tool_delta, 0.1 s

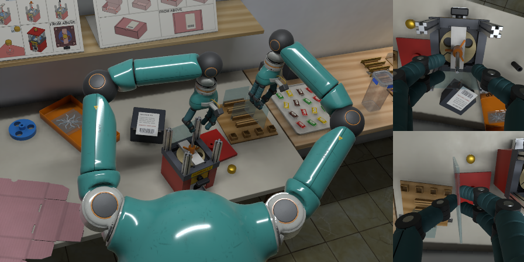R 328 1025 1178, -6 100 -4, -83 -7 -55, 0, tips 0 -8 145, 12 7 146, -12 7 147. L 131 1036 1059, 0 100 0, -84 0 -54, 32, tips 0 25 145, 12 -24 146, -12 -24 146. Base. Camera 1318, 8 70 70, 99 -12 0

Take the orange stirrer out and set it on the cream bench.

R500500500t500515492i500489495m500487494 L498500504500500500501t500500500i500500500m500500500 B500500500
